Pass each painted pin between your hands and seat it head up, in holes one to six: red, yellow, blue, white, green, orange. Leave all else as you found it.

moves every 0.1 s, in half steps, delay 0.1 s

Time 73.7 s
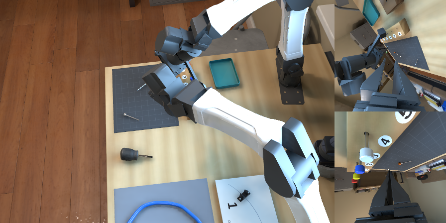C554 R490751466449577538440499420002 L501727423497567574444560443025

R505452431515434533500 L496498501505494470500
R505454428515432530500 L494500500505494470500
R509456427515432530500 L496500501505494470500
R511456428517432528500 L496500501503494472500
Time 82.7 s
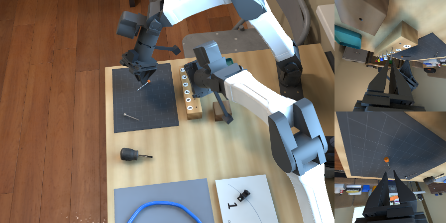C554 R468756464466587464567495425018 L509746443468573560413503450009

R497548491 L493494504516490504500
R493558493 L493494504520488506500
R496566496 L494492503
R500564494500502494500 L496490499514492506500
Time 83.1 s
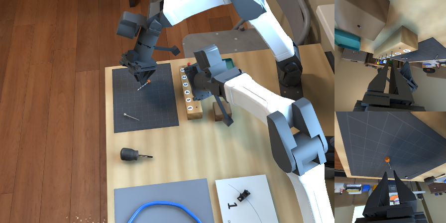C554 R468757464465586464567496426018 L509749442467572561414504449009

R503550494 L497494497508494503500
R504536496501502496500 L497496494
hold
hold
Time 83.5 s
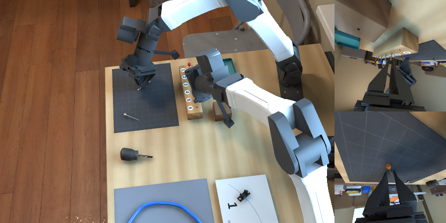C554 R468761464466587464567495426018 L509749442465569563415505447009

L500496494
R504530496501500496482 L500494494501496501516
hold
hold
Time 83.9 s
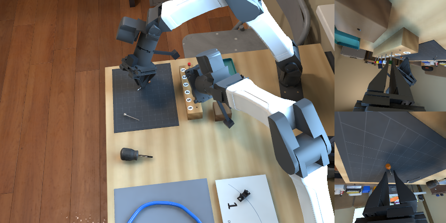C554 R467761464465587464566495425009 L509749442465569563415505447013

hold
R509524494 L499490493
R506492494500500497500 L504490484499498499500
R506460494500502500500 L512488475496498499500
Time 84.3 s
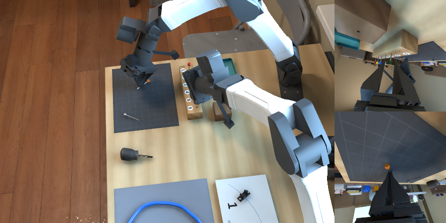C554 R467761464465587464566496425002 L509750442465569563415505447025

R514442489497508494500 L517472466496500499500
R527430482496514484500 L523452461494500503500
R538426471493524476500 L516434465500500514500
R544430459490530467500 L505422473504500527500
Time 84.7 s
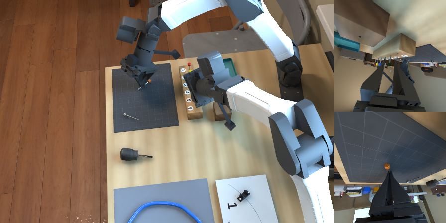C554 R469760463467587464565493424002 L511750440466571562415505447025

R553440451489536460500 L493426479505500540500
R563452447489540452500 L489438486505500551500
R568462444488544448500 L487452490504500555500
R570472443486546443500 L486460491504498558500
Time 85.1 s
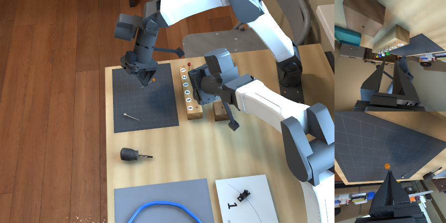C554 R472753459474589463555482418002 L512742436459567562415498447025

R571482441485546442500 L485462490504498558500
R570490440482546439500 L483458491504496558500
R568492438482546439500 L480454491505494557500
R564488437482546439500 L480450491505492557500
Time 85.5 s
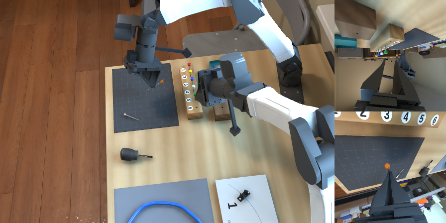C554 R479748452485591462536469412002 L512742434447559562417480448025

R560480436482544442500 L483450491505490557500
R557476435484544443500 L485452490505488554500
R560478438485544442500 L486468486501488552500
R564480440486544440500 L487484484498486549500
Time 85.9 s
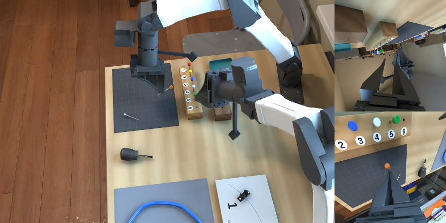C554 R486747446498591458512458410002 L511741433436548560423464447025

R566472438485544445500 L486488483498486547500
R563458438485544450500 L483488483498484544500
R559458440485542453500 L482496487498486538500
R554458444486538455500 L480504494497488531500
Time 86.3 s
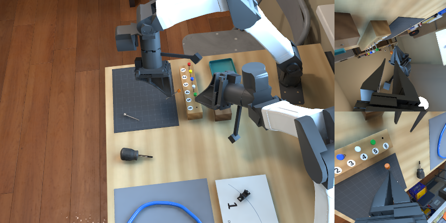C554 R493744440508588453488454412002 L511739431426536557433450444025

R543458455489532466500 L473502504500490523500
R531460464 L467496512501492516500
R523466475493514487500 L472492514
R517474483 L474488514
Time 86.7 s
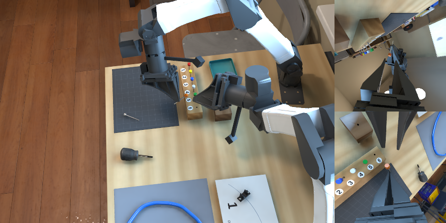C554 R498742435516584448468455417002 L508739431420527554442443442025

L480484514506496506500
L483484511
hold
hold
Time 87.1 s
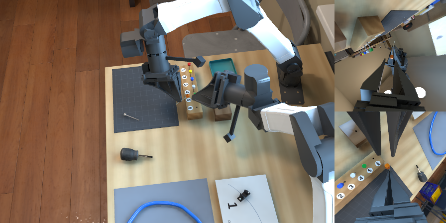C554 R499741434517583447464455418002 L507738432419526553443443441025

R509486492497500500500 L486496511501502504500
R507488493 L483498517503506506500
R506490494 L474498522501510510500
R506492494 L467500527501512510500
L462504529501512510500
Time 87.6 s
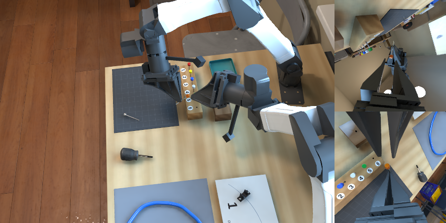C554 R499741434517583447464455418002 L506738433420525554443442442025

L460504528
R504492496500500500500 L466500528501506507500
R504494496 L473498527
hold
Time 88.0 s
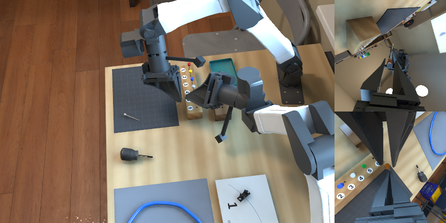C554 R499741434517583447464455418002 L502740434421524556442440444025

L487496518503502503500
hold
hold
R501492496 L490498510503502503482
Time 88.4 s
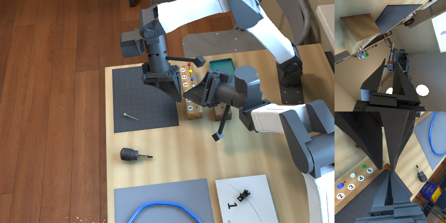C554 R499741434517583447464455418002 L501740436421523557443440445025

hold
hold
hold
R503492494499500501516
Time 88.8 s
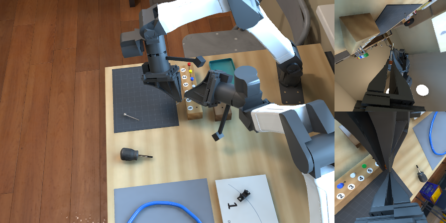C554 R499741434517583447464455418002 L501740436421523557443440445009

hold
L490500510
hold
R501494499 L491500508
R496496507501500499500 L494490508503500500500
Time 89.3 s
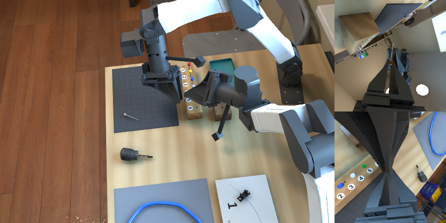C554 R499741434517583447464455418018 L501739436421523557443440445009

R488496520503498500500 L497480506504500496500
R483476539508498511500 L506482503504502484500
R477456559514496526500 L514486497503502469500
R478460586521496538500 L524484490503504455500
R485466607529498547500 L531472486506504443500
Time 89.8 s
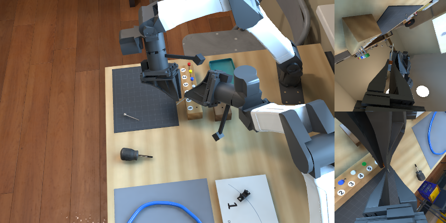C554 R498739436514584447466454418018 L501741436422525557441441445009

R489464620535498555500 L536464485511502436500
R492466626539498560500 L538466485512502432500
R490474627543500558500 L543474486509504429500
R486484629545500557500 L547486485506504427500
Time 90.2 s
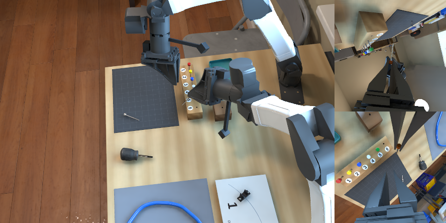C554 R497735448499590456472458414018 L504738434429540559429456445009

R485488630546502553500 L550492485505506425500
R482486630548504551500 L550492485505506425500
R482480630550506551500 L551502486502504425500
R480478629552508550500 L547512491502502428500
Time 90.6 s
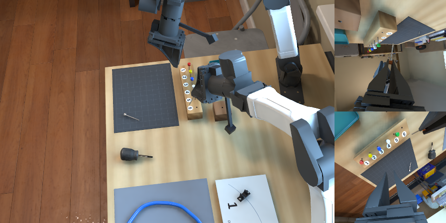C554 R497733463480594472478467408018 L507738433444556561419478445009

R482476627552510547500 L534516497502502439500
R485478621552512544500 L520524506502502453500
R486482606543510536500 L507536510
R492486583534508529500 L497544511496500479500
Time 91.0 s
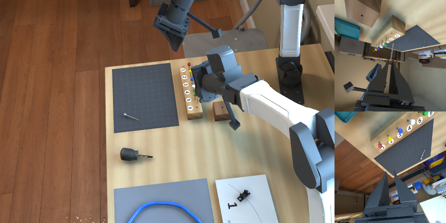C554 R497731478462592491479482404018 L510736433459566563416500446009

R495488555524506519500 L496538510
R498492533 L493524510
R501494518508502509500
L493504507
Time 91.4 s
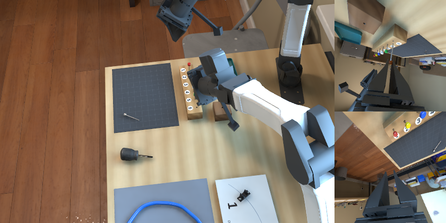C554 R496731486454589503476491403018 L511741434465570562416505446009

hold
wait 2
L497514500501500499500
L497520497500500500500
L497524497501502501500
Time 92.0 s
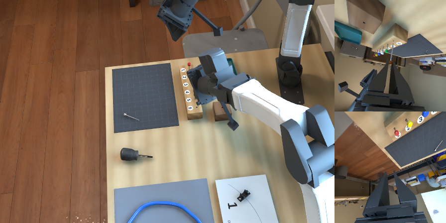C554 R496731487453588504476492403018 L510741434465570562416505446009

L496528499503502503500
L497530500504502504500
L496526501
L494520506507502504500
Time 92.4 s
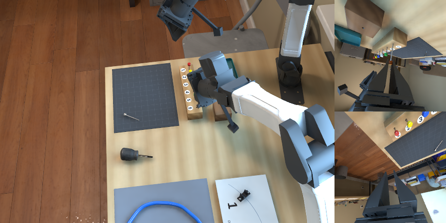C554 R496731487453588504476492403018 L510744434464569563416505446009

L494520503
L499524499
L501528493
L506532489
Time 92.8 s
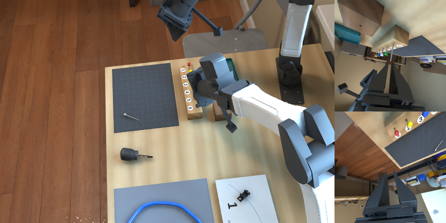C554 R496731487453588504476492403018 L510744436463566565416505446009

L507534487
hold
L506524489494500497500
hold
